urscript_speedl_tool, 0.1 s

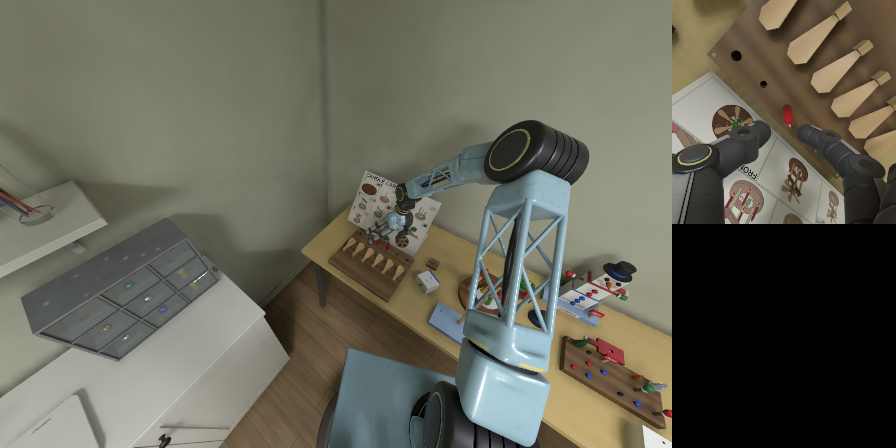R 276 839 686, -4 100 0, -99 -4 -13, 28, tips 0 -26 176, 30 124 157, 0 25 178, -30 125 157. Base. Camera 1759, 0 74 68, 100 0 0

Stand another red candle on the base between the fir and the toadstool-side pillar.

speedl(in_tool([-0.009, 0.010, 0.086, 0.00, 0.00, 0.00]), a=5)
rq_move(209)
set_thumb([0.000, 0.000, 0.000])
set_index([0.000, 0.000, 0.000])
set_middle([0.000, 0.000, 0.000])
set_ring([0.000, 0.000, 0.000])
set_base([0.000, 0.000, 0.00])
